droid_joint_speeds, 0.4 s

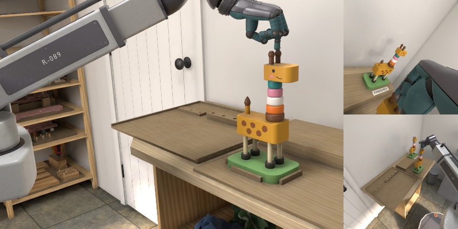R joints 19 112 89 -15 -60 26, 694 -249 325, 30 -11 -95, 71 -64 30, 0, tips 22 45 80, 18 51 120, 6 37 87, -9 31 78, -20 32 71. Torso joints 622. Base. Camera 102 -1016 447, 37 89 -27, 91 -40 -6

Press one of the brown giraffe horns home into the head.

[0.07, 0.11, -0.017, 0.09, -0.14, -0.10, 1.00, 0.000, 0.000, 0.000, -0.001, 0.005, 0.004, 0.000, 0.000, 0.000, 0.000, 0.000, 0.000, 0.000, 0.000, 0.000, 0.001, 0.000, 0.000, 0.000]
